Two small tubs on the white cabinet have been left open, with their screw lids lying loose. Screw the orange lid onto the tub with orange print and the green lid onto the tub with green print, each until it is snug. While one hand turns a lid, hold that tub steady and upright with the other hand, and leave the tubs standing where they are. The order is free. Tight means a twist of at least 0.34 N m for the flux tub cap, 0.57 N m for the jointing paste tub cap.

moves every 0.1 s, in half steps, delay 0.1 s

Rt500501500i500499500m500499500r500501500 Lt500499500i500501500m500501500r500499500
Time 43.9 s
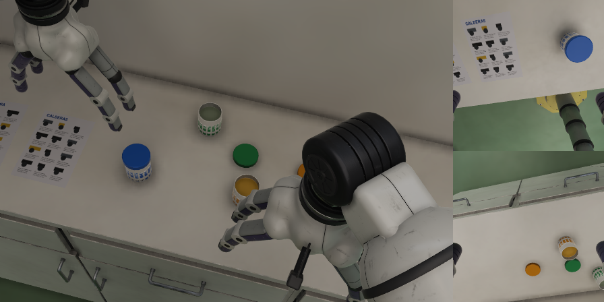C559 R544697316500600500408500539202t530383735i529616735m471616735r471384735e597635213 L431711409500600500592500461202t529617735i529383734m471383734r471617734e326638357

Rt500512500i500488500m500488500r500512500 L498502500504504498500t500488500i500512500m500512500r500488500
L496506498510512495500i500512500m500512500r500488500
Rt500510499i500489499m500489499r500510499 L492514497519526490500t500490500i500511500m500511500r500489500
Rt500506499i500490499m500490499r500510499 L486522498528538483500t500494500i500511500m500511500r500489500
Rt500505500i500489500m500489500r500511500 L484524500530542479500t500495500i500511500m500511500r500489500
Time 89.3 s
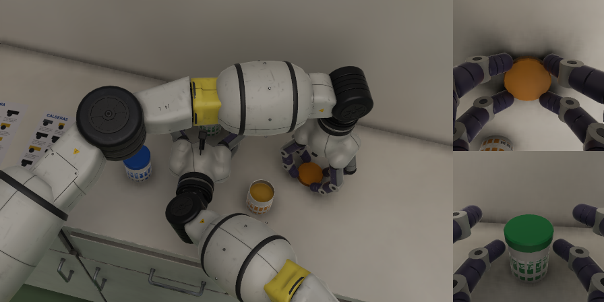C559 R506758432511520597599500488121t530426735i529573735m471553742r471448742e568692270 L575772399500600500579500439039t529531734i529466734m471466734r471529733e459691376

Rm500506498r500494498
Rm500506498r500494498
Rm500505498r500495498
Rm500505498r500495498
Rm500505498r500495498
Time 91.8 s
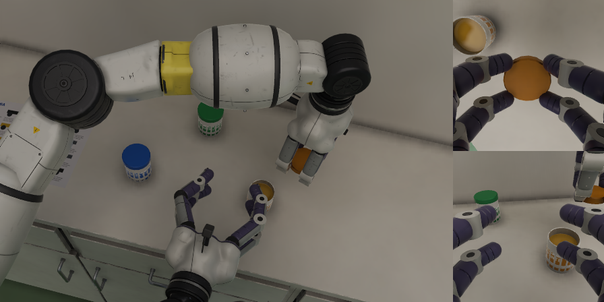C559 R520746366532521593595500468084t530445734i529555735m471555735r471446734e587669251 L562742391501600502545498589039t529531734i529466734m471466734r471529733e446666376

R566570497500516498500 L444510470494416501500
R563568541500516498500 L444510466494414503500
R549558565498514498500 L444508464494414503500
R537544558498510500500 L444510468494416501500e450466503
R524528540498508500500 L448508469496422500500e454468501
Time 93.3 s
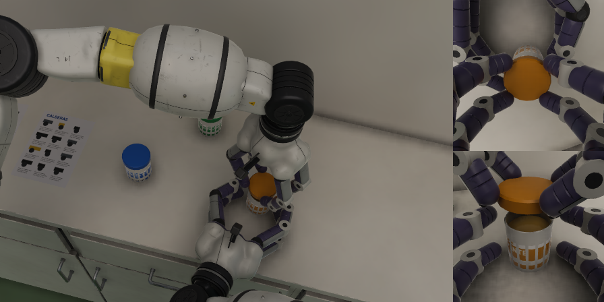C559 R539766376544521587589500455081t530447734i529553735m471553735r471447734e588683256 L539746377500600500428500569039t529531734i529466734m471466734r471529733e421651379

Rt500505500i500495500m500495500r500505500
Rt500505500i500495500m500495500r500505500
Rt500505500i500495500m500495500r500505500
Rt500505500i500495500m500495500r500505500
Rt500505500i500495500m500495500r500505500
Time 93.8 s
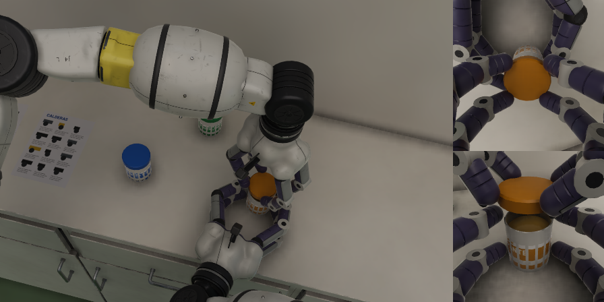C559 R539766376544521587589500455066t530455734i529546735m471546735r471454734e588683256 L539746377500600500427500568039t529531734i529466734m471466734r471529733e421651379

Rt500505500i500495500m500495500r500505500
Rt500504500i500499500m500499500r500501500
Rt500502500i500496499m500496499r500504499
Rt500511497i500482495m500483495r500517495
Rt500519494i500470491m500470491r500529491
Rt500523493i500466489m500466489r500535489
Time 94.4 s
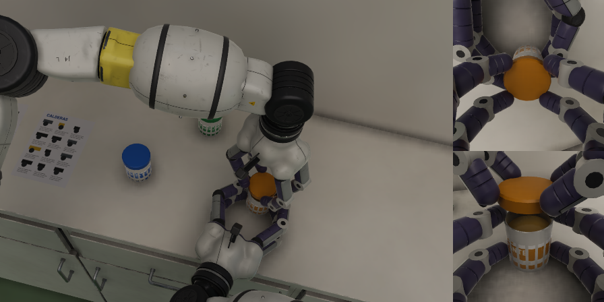C559 R539766376544521587589500455057t530459735i529542734m471542734r471458734e588683256 L539746377500600500427500568039t529531734i529466734m471466734r471529733e421651379

Rt500523492r500534489
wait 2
Rt500482501i500511501
Rt500479502i500513502
Rt500479502i500514502
Rt500479500i500514501
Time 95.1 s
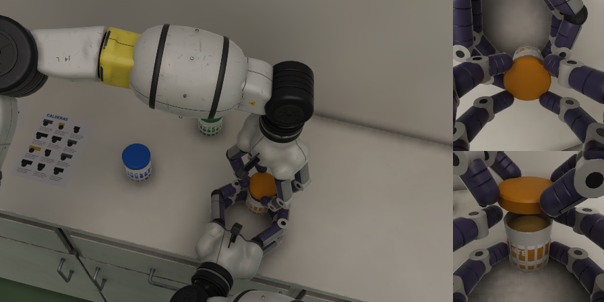C559 R539766376544521587589500455074t530448735i529547735m471540734r471459734e588683256 L539746377500600500427500568039t529531734i529466734m471466734r471529733e421651379

Rt500479499i500514501
Rt500479499i500514501
Rt500480498i500514500
Rt500485498i500514500
Rt500489499i500514499
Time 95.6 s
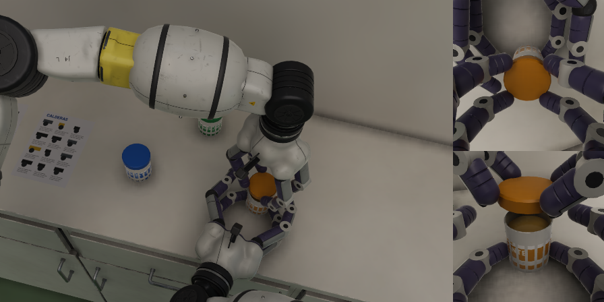C559 R539766376544521587589500455129t530414734i529568737m471540734r471459734e588683256 L539746377500600500427500568039t529531734i529466734m471466734r471529733e421651379

Rt500493500i500514499
Rt500494500i500514498
hold
L500502502
L502508502
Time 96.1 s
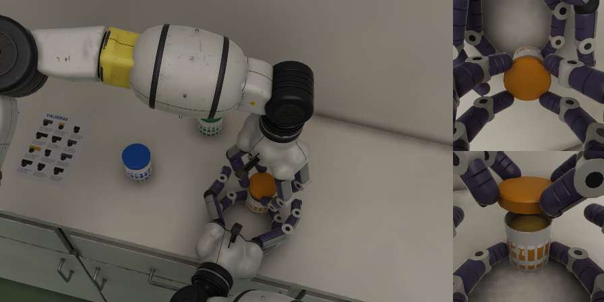C559 R539766376544521587589500455164t530400733i529590735m471540734r471459734e588683256 L539746377500600500427500568039t529531734i529466734m471466734r471529733e421651379

L502514504
L502520504
L503522506t500493498i499513496r499489497
L502522504
L502518502
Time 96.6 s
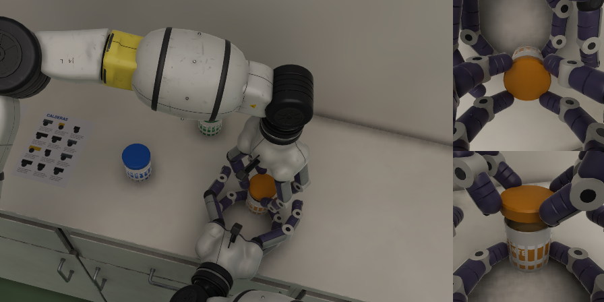C559 R539766376544521587589500455166t530400733i529591735m471540734r471459734e588683256 L539750377499600500427500568039t529531734i529466734m471466734r471529733e422653380

L500514500
L500510498
L498508498t500492498i499513496m499508499r499489497
L498510500
hold
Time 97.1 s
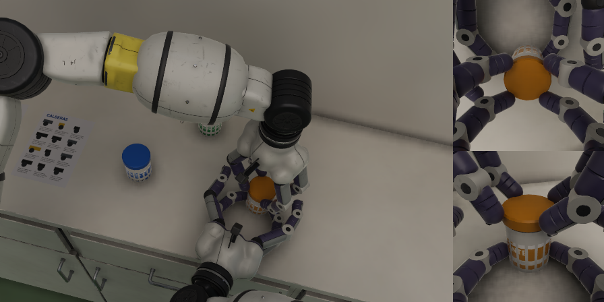C559 R539766376544521587589500455166t530400733i529591735m471541734r471459734e588683256 L539753378500600500427500568039t530531734i529467734m471468733r471529734e422654381

hold
L500508500498524500500t500486495i499521493m499517495r499481493
L502508500500550502500t500479492i499532488m499527491r499470488
L502508500500578502500t500479492i499532487m499527490
L504508500500594502500r499470488
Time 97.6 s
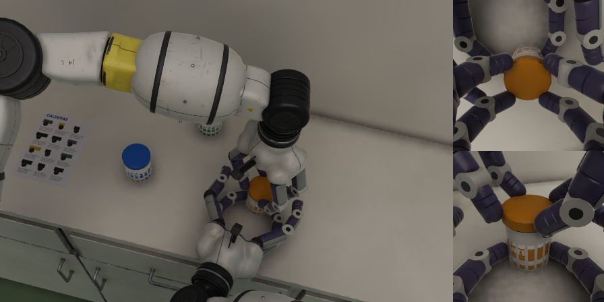C559 R539766376544521587589500455166t530400733i529591735m471541734r471459734e588683256 L539753378501600500439500580037t530530734i529467734m471469733r471528733e422656382

L502508500500604502500e504532514
L502508498500604502500e505528511
L502508498500606502500e505528511
L502508498500602502500e505528511
L502508498500600500500e503528512
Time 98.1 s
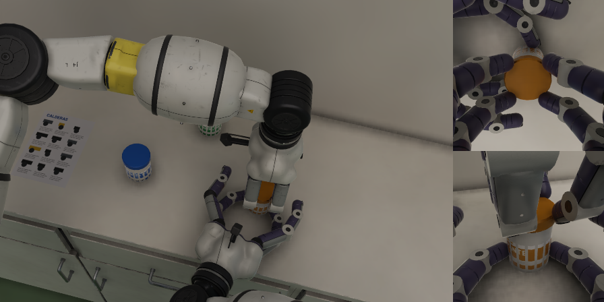C559 R539766376544521587589500455166t530400733i529591735m471541734r471459734e588683256 L540753377500600500525500597037t531530733i529468733m471470733r471528733e422663386

L502508498502600500500
L500508498502598500500
L500508496502598502500
L500508496500600502500
L502508498500602500500e503522508
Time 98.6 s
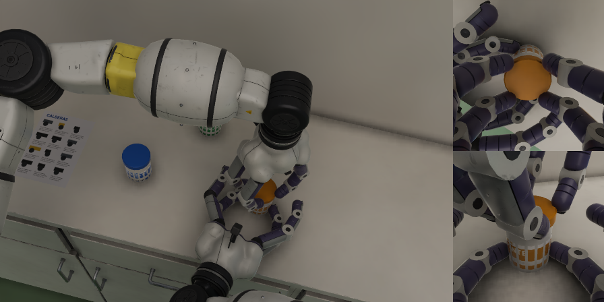C559 R539766376544521587589500455166t530400733i529591735m471541734r471459734e588683256 L540753377500600500592500540037t531530733i529468733m471470733r471528733e422670389

L500508498500600500500
L500508496502598500500
L500508496502600500500
L498508498502602500500e499522508
L498508498500602500500e499518506
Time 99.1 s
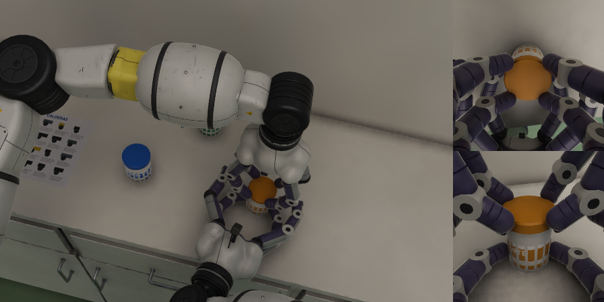C559 R539766376544521587589500455166t530400733i529591735m471541734r471459734e588683256 L540753377500600500588500452037t531530733i529468733m471470733r471527733e423676391

L498510498500602500500e497520506
L498510500500600498500e497524508
L498510500500600498500e497524508
L498510500500594500500e501520506
L498510500500586500500
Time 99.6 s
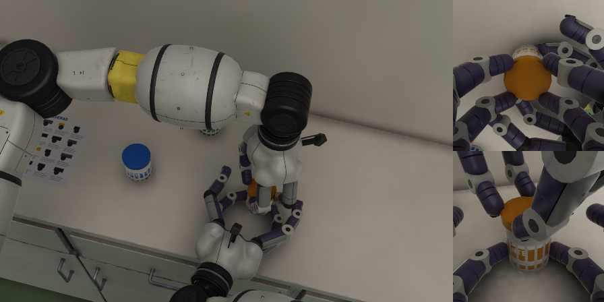C559 R539766376544521587589499455166t530400733i529591735m471541734r471459734e588683256 L539753377500600500516500401037t531530733i529468733m471470733r471528733e422681392

L498510500500572500500
L498510500498560500500
L500510500498548500500
L500510500500538498500
L498510500500534498500
